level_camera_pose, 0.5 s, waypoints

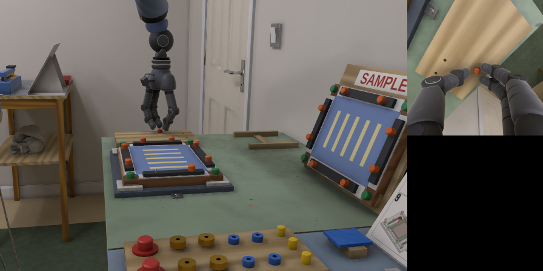R -131 286 1373, 0 100 0, -76 0 64, 20, tips 0 -22 177, 15 20 178, -15 20 178. Base. Camera 339, 1 23 97, 100 -3 0
R467572593500600500424500564020t500500500i500500500m500500500 B500500500

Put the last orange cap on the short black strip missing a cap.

R467575593500600500424500564020
